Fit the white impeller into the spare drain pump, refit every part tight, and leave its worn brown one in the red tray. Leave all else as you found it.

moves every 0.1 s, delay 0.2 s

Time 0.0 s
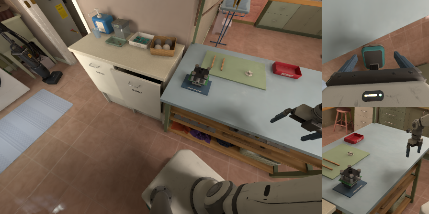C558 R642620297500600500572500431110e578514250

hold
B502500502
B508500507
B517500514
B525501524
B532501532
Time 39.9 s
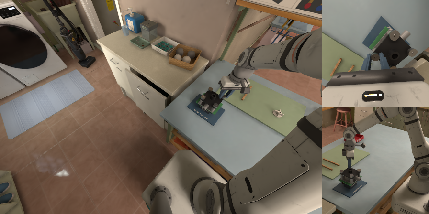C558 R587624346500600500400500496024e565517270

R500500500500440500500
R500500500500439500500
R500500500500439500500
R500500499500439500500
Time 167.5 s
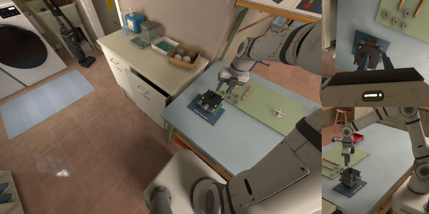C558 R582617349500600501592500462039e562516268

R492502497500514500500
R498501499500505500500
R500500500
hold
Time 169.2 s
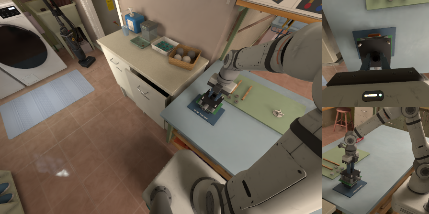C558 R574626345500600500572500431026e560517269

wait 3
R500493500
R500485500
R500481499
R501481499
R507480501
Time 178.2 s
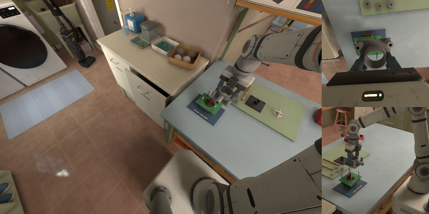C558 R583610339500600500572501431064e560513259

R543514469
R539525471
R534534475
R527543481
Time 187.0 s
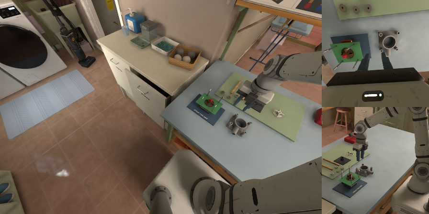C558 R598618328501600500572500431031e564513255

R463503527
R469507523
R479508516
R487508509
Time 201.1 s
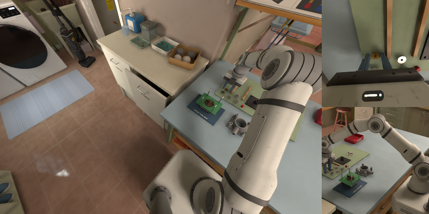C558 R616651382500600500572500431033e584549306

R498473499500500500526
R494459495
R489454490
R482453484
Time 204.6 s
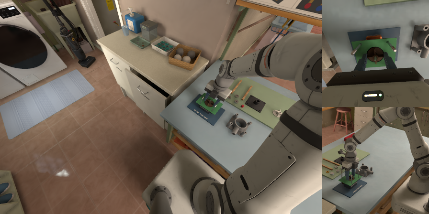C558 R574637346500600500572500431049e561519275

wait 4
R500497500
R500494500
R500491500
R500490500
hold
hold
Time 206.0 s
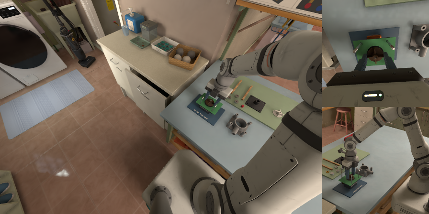C558 R574634345500600500572500431048e561519273

R500477500
R500469500
R501467499
R508477498
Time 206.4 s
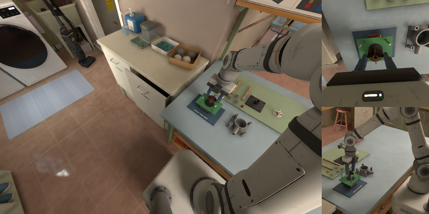C558 R574627346500600500572500431048e560517269

R519486496
R537493494500501499500
R552497491501502498500
R562501490501503497500
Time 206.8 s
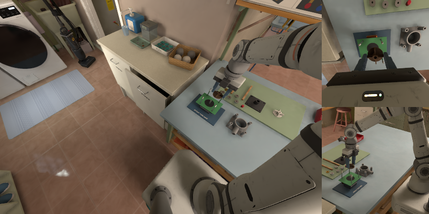C558 R578616345500600500572500431048e560515264

R566503490501504497500
R567504490502504496500
R568505489502504496500
R567506489502504496500
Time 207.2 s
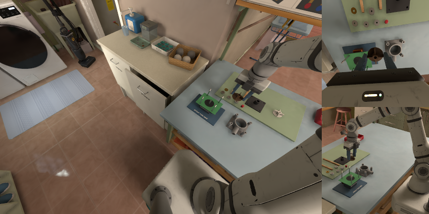C558 R605616340503600502569499427048e567516264

R567506489502504496500
R567507489501504496500
R567507489501505496500
R567508490502505496500
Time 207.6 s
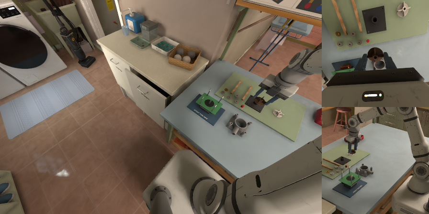C558 R633619335508600504564498424048e577519266

R567508490502504495500
R567509490502504495500
R567509490502504496500
R567510490503504496500
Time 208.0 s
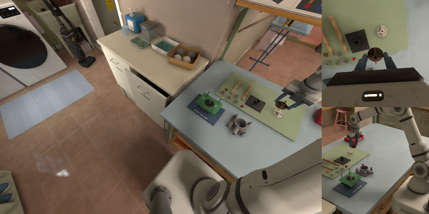C558 R661622331514599506559496420048e590524269

R567510490503504496500
R566510490503505496500
R566511490502505496500
R566512490502504496500
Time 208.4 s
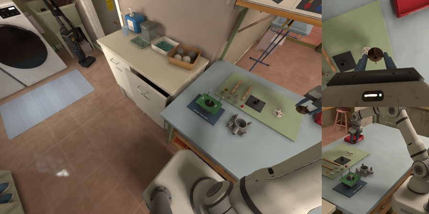C558 R689626326519598508554497416048e606534271

R566513490503504497500
R564514491503504497500
R561515491503504496500
R552514493502504496500
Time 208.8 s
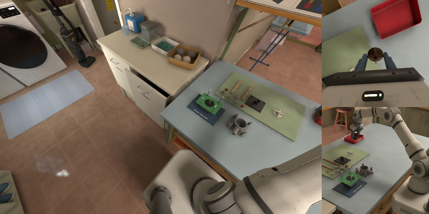C558 R717631322523597510548498413048e622549272

R541513494503504496500
R528511497503504497500
R518508498502503497500
R509504500
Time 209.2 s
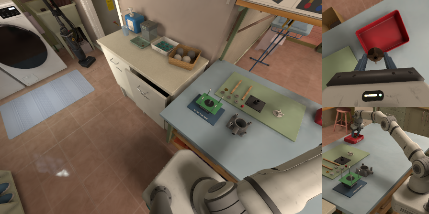C558 R737636318528595512543499410048e636569272

hold
hold
hold
hold
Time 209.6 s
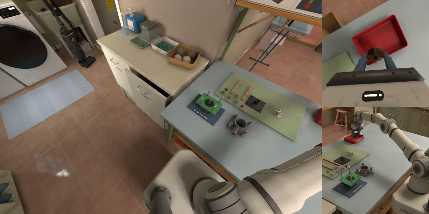C558 R741638318530595513541499409048e639575272

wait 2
R505498502501500498500
R510498505502500496500
R511499505503500494500
R508499504502500494500
R504498502
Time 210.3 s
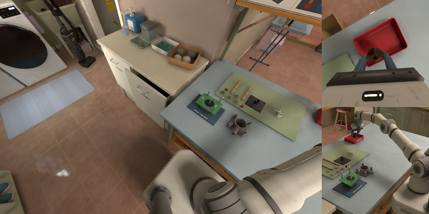C558 R743637319533594514541499409048e639576272

R502499501501500499500
hold
hold
hold
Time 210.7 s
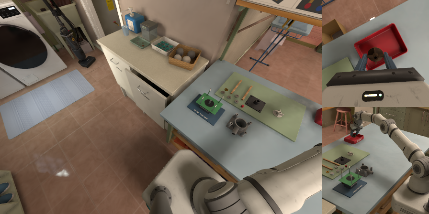C558 R745637320537591516541499409048e639575272

hold
hold
R499510500
R499520500
R500525500
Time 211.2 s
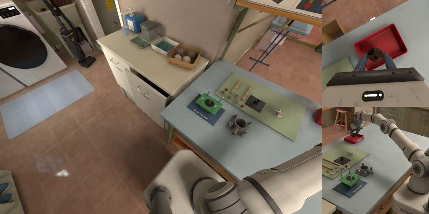C558 R745637320537591516541499409048e639575272

R500522500
R499517500
R499511500500500500509
R500505500
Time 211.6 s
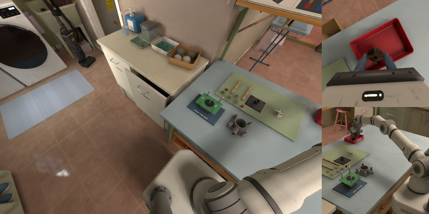C558 R745646320537591516541499409048e640578273

R500503500
R501505500
R502506500
R503507501
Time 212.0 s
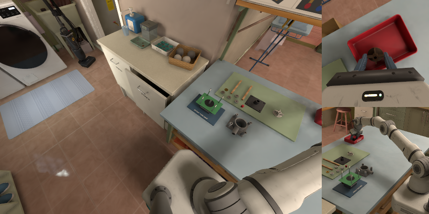C558 R745649321538591517541499409049e640578273

R503508501
R503508501
R502506500
hold
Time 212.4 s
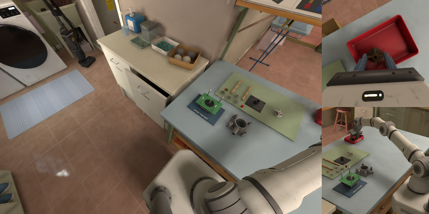C558 R746650321538591517541499409050e641581273

hold
hold
R500502500
R500500500500500500510
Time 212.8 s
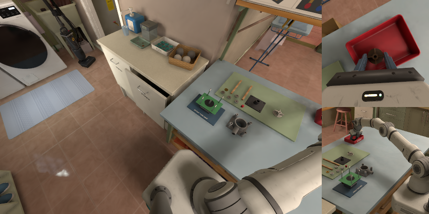C558 R746651321537591517541500409049e641583273

R500500500500500500508
hold
hold
hold
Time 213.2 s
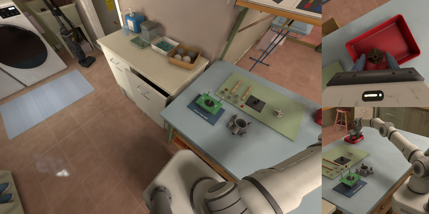C558 R746651321537591517541500409059e641583273

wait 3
R500488500
R500477500
R496472500
R489477502499500501500
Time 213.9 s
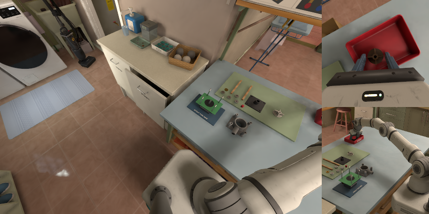C558 R746651321537591517541500409057e641582273

R474483505498498502500
R460489508496495503500
R450493509495493505500
R446498511494491507500
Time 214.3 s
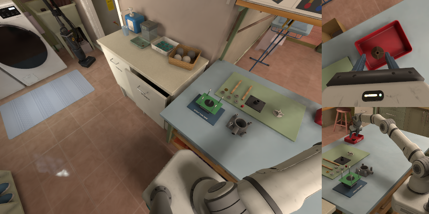C558 R741640322536592516542499409057e637572273

R446501511493491508500
R445502510493491508500
R445503510494490508500
R446504510494490508500
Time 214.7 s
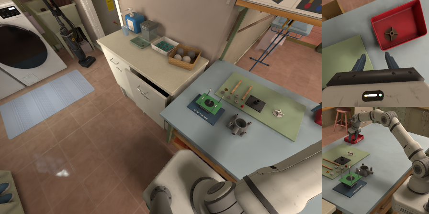C558 R722639326528595513552496414057e627556275

R447505510494490508500
R448506510495490509500
R454506509496490509500
R461506507496491508500
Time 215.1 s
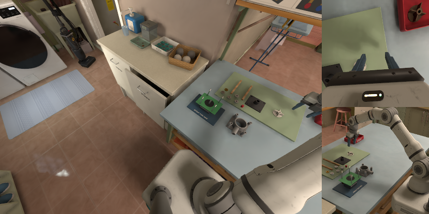C558 R697640331515599506565495424057e618548278

R472506505496492507500
R482505502497493506500
R492503501
hold
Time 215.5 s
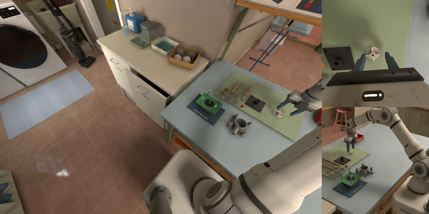C558 R680643334503600501575498434057e613545281

hold
hold
hold
R500500500
hold
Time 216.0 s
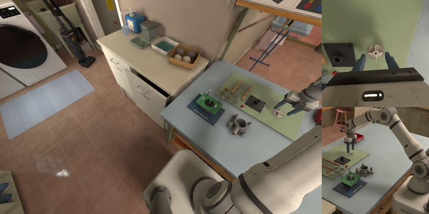C558 R678644334500600500577500436057e613545281

hold
R501507500
R502513501500501500500
R502514501
R501510500500501500484
R500506499
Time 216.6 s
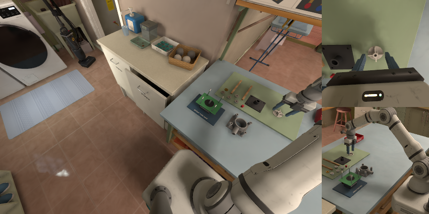C558 R679647335500600500577500436057e614547282

hold
R500501500
hold
hold
R500501500500500500504
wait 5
R499490500
R495478501
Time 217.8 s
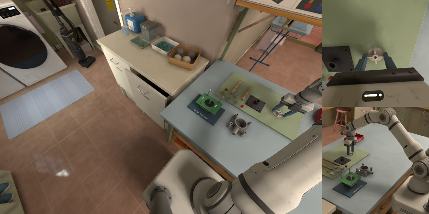C558 R679649335500600500576500435048e615548283

R480467502
R462464503
R448466505
R440470506500501501500
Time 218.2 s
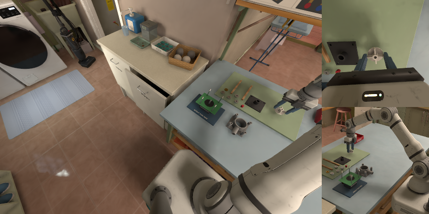C558 R675642335500600500576500435048e611544281

R437475506
R435477506499501501500
R433480506
R433482507500501501500
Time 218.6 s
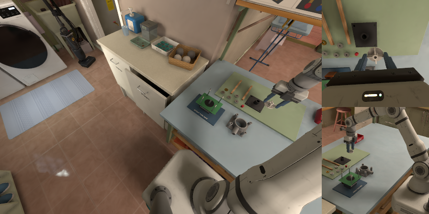C558 R652629337501600501576500435048e594530277

R433484507500501501500
R433486507
R432488507500501500500
R432489507
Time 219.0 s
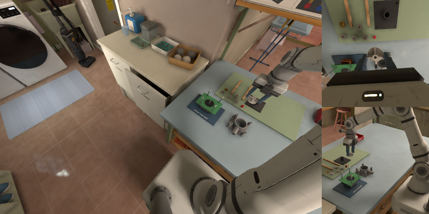C558 R621621341500600500575500434048e578521271

R433491506500501501500
R435493506
R444497506500502501500
R454500505
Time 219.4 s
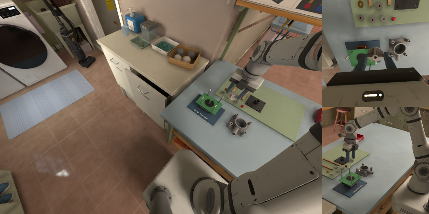C558 R593616343501600500574500433048e566516266

R468503504
R480504502
R491503501
R497501501
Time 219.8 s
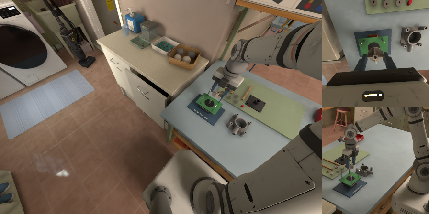C558 R575617345500600500573500431048e560515264

hold
R500500500
hold
hold
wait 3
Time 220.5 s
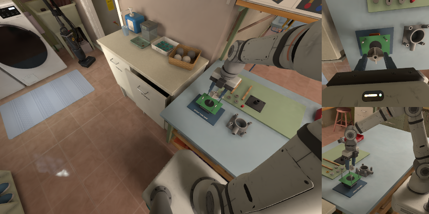C558 R574617346500600500573500431048e559515265

R500508500
R500517500
R500522500
R500521500
R500517499
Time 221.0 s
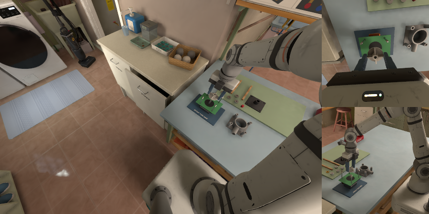C558 R574622346500600500573500431048e559516266

R500511499
R500507500500501500500
R500506500
R500504500
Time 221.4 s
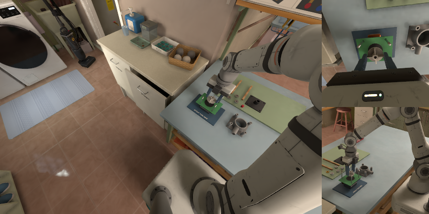C558 R574628345500600500573500431048e560517270

hold
hold
R500507500
R500513500
R500514500
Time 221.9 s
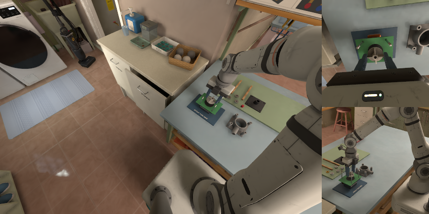C558 R574629346500600500572500431048e560517271

R500511500
R500510499
R500510500
R500510500
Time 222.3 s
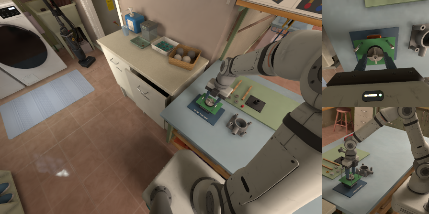C558 R574634346500600500572500431048e561519273

R500509499
R500509499
R500512499
hold
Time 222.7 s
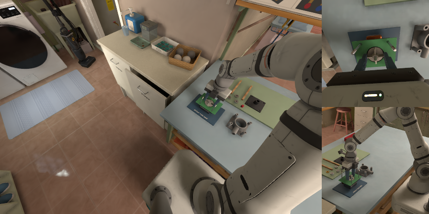C558 R574637346500600500572500431048e561519275

hold
R500506499
R500501499499500500510
R500500499
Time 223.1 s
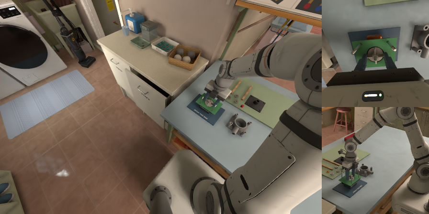C558 R574637346500600501572500431048e561519276

hold
hold
hold
hold
R500488500
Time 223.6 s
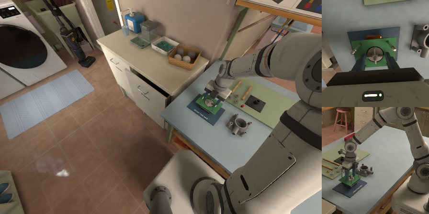C558 R574637345500600500572500431058e561519275

R500476500
R500467500
R501465501
R504469504
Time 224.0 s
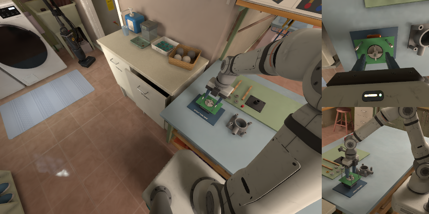C558 R574632345500600500572500431058e560518272

R510475509500500500474
R521485519500504500500
R533493529500508500500
R539501534500513500500
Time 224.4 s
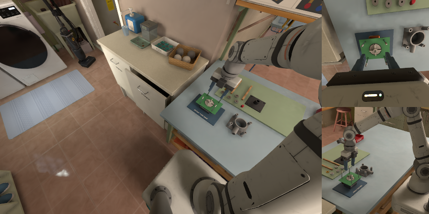C558 R577618348500600500572500430057e560516267

R541506535500516500500
R540512534500517500500
R539517534500517500500
R537523532500517499500
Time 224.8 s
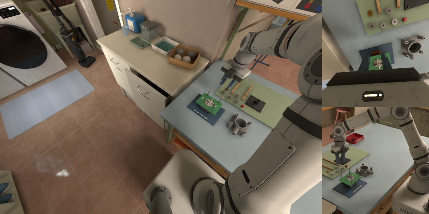C558 R591618360500600500559500420032e567522279

R534528530500517499500
R530535526501518499500
R526539523501517500500
R519539516501517500500
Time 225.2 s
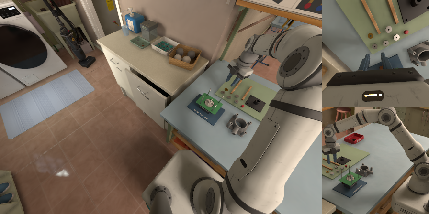C558 R608629375500600499534499406032e576534294

R512535510500517499500
R505526505500514499500
R502517503501511500500
R501508501501506500500
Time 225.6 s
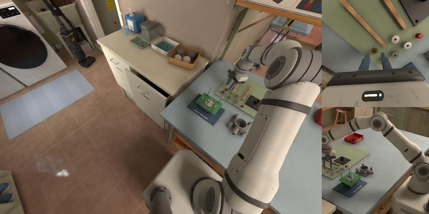C558 R615643381500600499513499401032e583545303

hold
hold
R500500500500500500500
hold
hold
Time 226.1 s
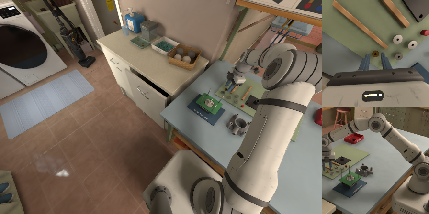C558 R616647382500600500503500400032e584548305

hold
R499503499
R499508499
R500509500
R500506500500500500486
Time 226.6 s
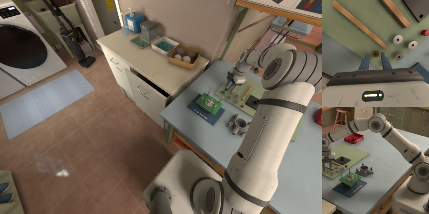C558 R616648382500600500503500400032e584548305

R500503500
hold
R500501500
hold
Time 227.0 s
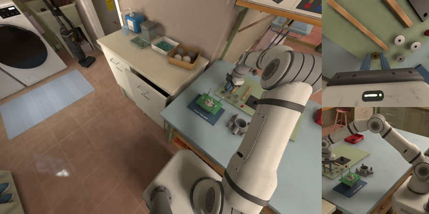C558 R616651382500600500503500400026e584549306

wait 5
R500490500
R499478500
R495463496500496500500
R489456491500491500500
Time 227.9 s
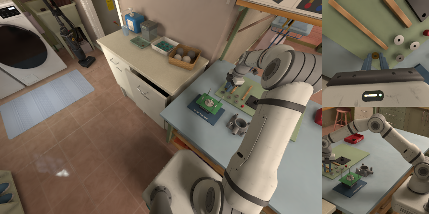C558 R616648382500600500503500400022e584549306

R482454484500487500500
R474458477500484500500
R468465472499483500500
R464472469499483500500
